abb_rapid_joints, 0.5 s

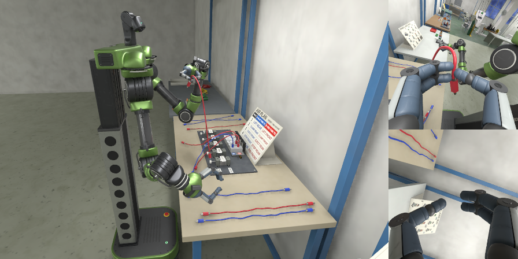R joints 74 13 115 40 -101 -80, 406 -611 281, 97 19 -17, 8 42 91, 23, tips 0 -21 129, 12 20 131, -12 20 130. L joints -16 38 131 117 -100 102, 342 -93 570, -9 -95 -29, -97 3 23, 1, tips 0 9 129, 12 -8 131, -12 -9 130. Torso joints 660. Base. Camera 229 -1274 804, 10 91 -40, 99 -11 0
T_ROB_R: MoveAbsJ [74.3,13.1,114.5,40.1,-100.8,-80.0], vmax, fine, tool0;
T_ROB_R: g_MoveTo 23.4;
T_ROB_R: Set_thumb [0.0,-20.6,129.1];
T_ROB_R: Set_index [11.5,19.8,130.6];
T_ROB_R: Set_middle [-11.5,20.0,130.5];
T_ROB_L: MoveAbsJ [-16.1,38.3,131.0,117.1,-99.5,101.6], vmax, fine, tool0;
T_ROB_L: g_MoveTo 0.8;
T_ROB_L: Set_thumb [0.0,9.4,129.2];
T_ROB_L: Set_index [11.5,-8.1,131.2];
T_ROB_L: Set_middle [-11.5,-8.9,130.0];
Set_torso [660.0];
Set_base [0.0,0.0,0.0];

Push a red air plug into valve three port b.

T_ROB_R: MoveAbsJ [74.3,13.1,114.4,40.1,-100.8,-80.0], vmax, fine, tool0;
T_ROB_R: g_MoveTo 23.6;
T_ROB_R: Set_thumb [0.0,-20.7,129.1];
T_ROB_R: Set_index [11.5,20.1,130.5];
T_ROB_R: Set_middle [-11.5,20.1,130.4];
T_ROB_L: MoveAbsJ [6.2,22.5,139.4,138.9,-103.0,76.6], vmax, fine, tool0;
T_ROB_L: g_MoveTo 0.0;
T_ROB_L: Set_thumb [0.0,2.7,125.0];
T_ROB_L: Set_index [11.5,-1.2,127.2];
T_ROB_L: Set_middle [-11.5,-5.2,127.9];
Set_base [0.1,-0.2,0.0];
